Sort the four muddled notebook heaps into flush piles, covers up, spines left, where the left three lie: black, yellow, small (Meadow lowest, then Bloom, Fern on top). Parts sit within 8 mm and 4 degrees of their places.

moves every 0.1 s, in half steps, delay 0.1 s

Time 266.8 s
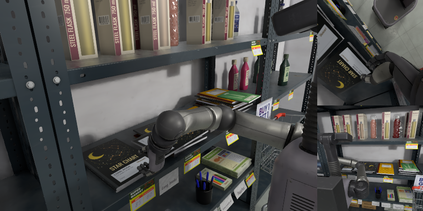C517 R485583398434535566525594475027t513519604i518560605m503559605r490560602e551564427

hold
hold
B494506500
B484516500
B474525500
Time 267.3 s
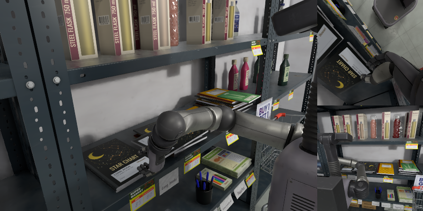C517 R485583398434535566525594475027t513519604i518560605m503559605r490560602e551564426

B471527499
B477522499
B489511500
hold
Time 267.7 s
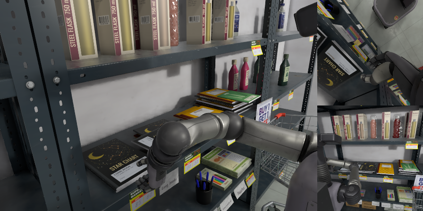C517 R485582380434534567525594476027t513519604i518560605m503559605r490560602e551564411

hold
hold
hold
hold
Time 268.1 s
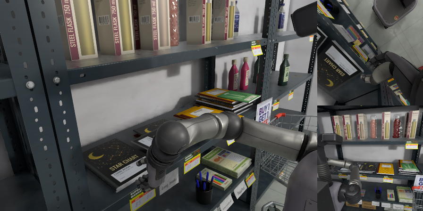C517 R485583382434535566525594475027t513519604i518560605m503559605r490560602e551564411

hold
hold
R501500532507488488500e516482521
R500500568514474475500e534460540
R501500611523456462500e555438559
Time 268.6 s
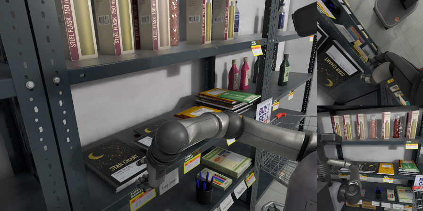C517 R485583384433536565529593478027t513519604i518560605m503559605r490560602e552564411

R501500639530446454500e565444565
R501500663539434448500
R502500678544426446500
R499500690549418444500
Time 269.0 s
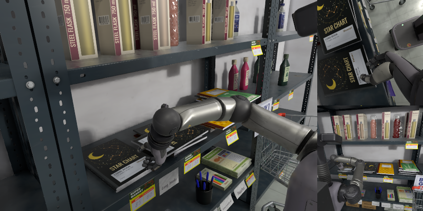C517 R485584408425545549556583509027t513519604i518560605m503559605r490560602e561555422

R499500696555412446500
R498502698557408451500
R500502694557408455500
R500502684555410461500
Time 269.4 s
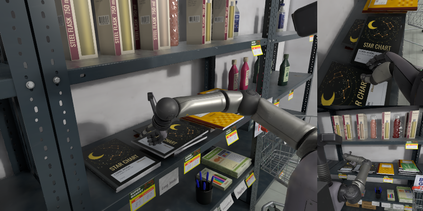C517 R484584441422558524559553561027t513519604i518560605m503559605r490560602e574553432

R498504670553414467500
R498504649548422475500
R497506627541432481500
R497506593531448486500
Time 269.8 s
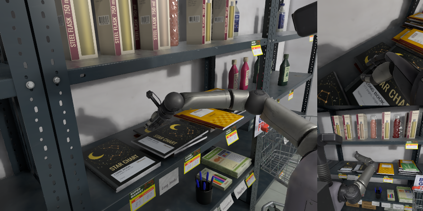C517 R485586470428569505526521594027t513519604i518560605m503559605r490560602e585556439

R498504563522464491500
R497504531512480496500
hold
R500498500
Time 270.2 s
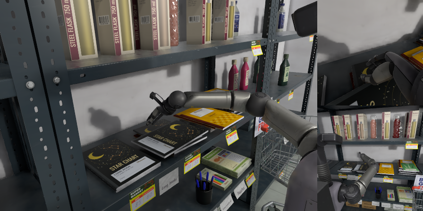C517 R485587481431572499507508599027t513519604i518560605m503559605r490560602e588559442

hold
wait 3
R498496495
hold
hold
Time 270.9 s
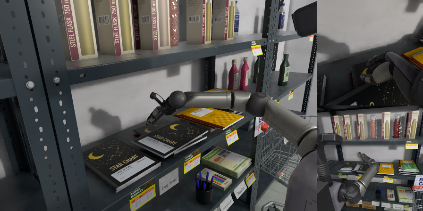C517 R485587481431572499507508599027t513519604i518560605m503559605r490560602e588559442

hold
hold
R500508496
R500520494
R500528496
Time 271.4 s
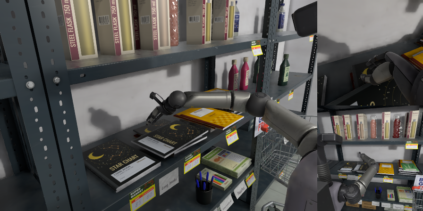C517 R485587480431572499507508599027t513519604i518560605m503559605r490560602e588559442

R502528494
R511518487
R521508478e528506511
R528500472
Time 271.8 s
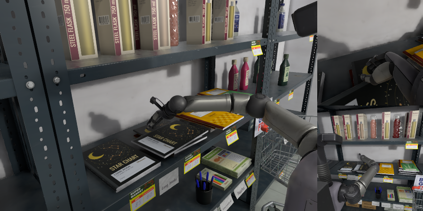C517 R485592480431572499507508599027t513519604i518560605m503559605r490560602e588560442

R528498470
R522498476
R511494487
R502476494
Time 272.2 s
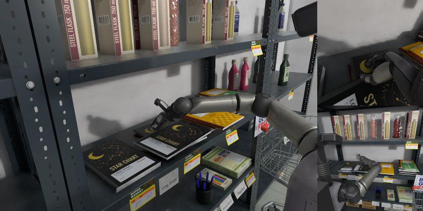C517 R489592475431572499507508599027t513519604i518560605m503559605r490560602e594560444

R500456496500502500500
R502454488497512501500
R507468475493526502500
R512484456483548504500
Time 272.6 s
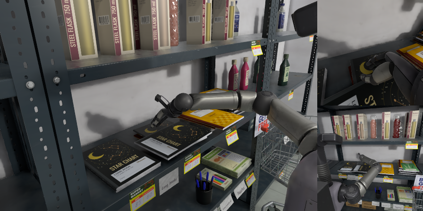C517 R490587475431572500509508599027t513519604i518560605m503559605r490560602e594558443

R519490437476570508500
R526492420468592516500
R529490406464608521500e432482464
R532492399464618527500
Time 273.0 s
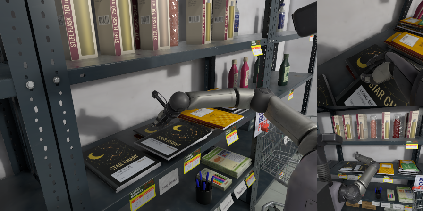C517 R493585466430570516542522588027t513519604i518560605m503559605r490560602e588554440

R530496396463622529500e423478448
R527498399468620533500e434456437
R523498404471616536500e448436427
R520498412479612539500e460438430
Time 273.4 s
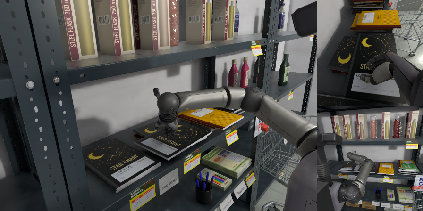C517 R498584450441565548581547535027t513519604i518560605m503559605r490560602e576550432

R518498417482610542500e469448435
R514502418487614546500e473466447
R512504417490616550500
R510506416496616552500
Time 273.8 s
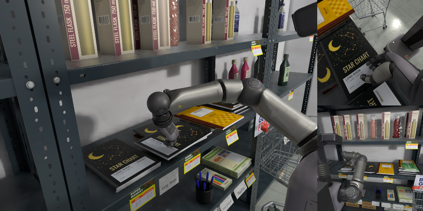C517 R502584437467560573570568476027t513519604i518560605m503559605r490560602e570540421

R508508422502614552500
R508510428506604547500
R506512438508592541500
R505512453510570531500
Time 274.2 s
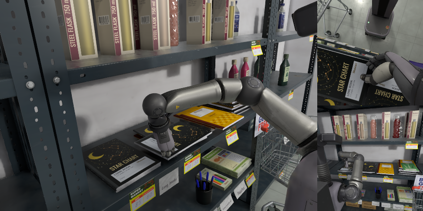C517 R504585423503555583518582445027t513519604i518560605m503559605r490560602e567538416

R503516469509548522500
R502528484504526512500
R502542494502512505500
R502552501
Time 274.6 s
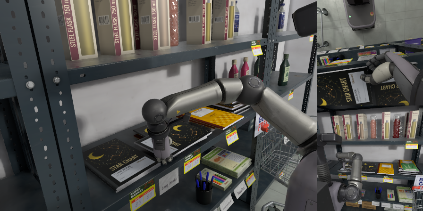C517 R505588417523553582487585449027t513519604i518560605m503559605r490560602e566537414

R502552501
R502536501
hold
hold
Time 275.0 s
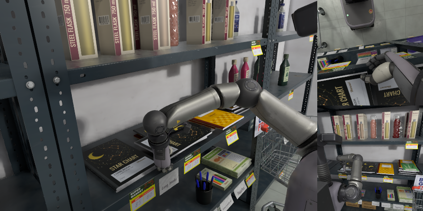C517 R506596417524553582486585449027t513519604i518560605m503559605r490560602e565540415

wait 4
R500500500
hold
hold
R506498517
R510498536
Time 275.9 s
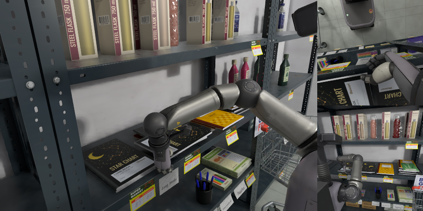C517 R506597417524553582486585449027t513519604i518560605m503559605r490560602e565540415

R516498555
R517500564
R517500558
R513500545503500499500
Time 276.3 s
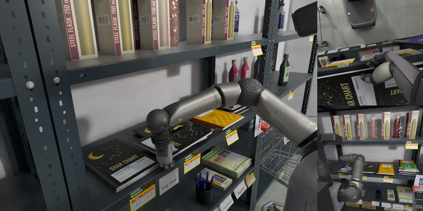C517 R507597424524553582486585449027t513519604i518560605m503559605r490560602e568540419

R507494522521502495500
R500488500543500488500
R495480485572500480500
R495476479590500476500
